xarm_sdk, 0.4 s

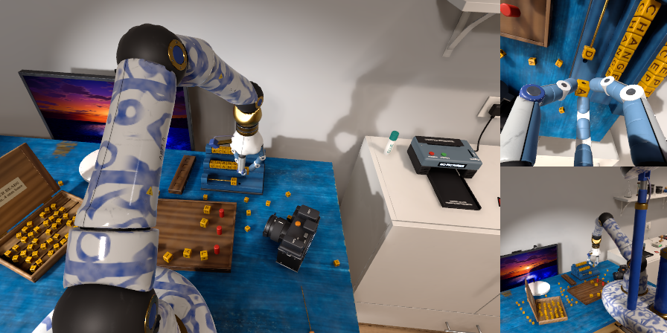R 596 -126 102, 8 0 -100, 97 -22 7, 18, tips 0 -17 146, 15 9 146, -14 8 146. Base. Camera -78 -167 731, 73 3 -68, 7 -100 3
arm.set_servo_cartesian([596.4, -125.5, 101.9, 175.8, -1.1, 77.4])
arm.set_gripper_position(108)
arm.move_thumb(0.0, -17.4, 146.0)
arm.move_index(15.3, 8.7, 146.3)
arm.move_middle(-14.2, 7.6, 145.9)
base.move(0.0, 0.0, 0.0)

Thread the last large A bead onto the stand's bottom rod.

arm.set_servo_cartesian([596.7, -125.3, 97.8, 175.5, -1.0, 77.6])
arm.set_gripper_position(19)
arm.move_thumb(0.0, -14.6, 144.8)
arm.move_index(10.8, 6.2, 144.2)
arm.move_middle(-9.8, 6.1, 143.8)
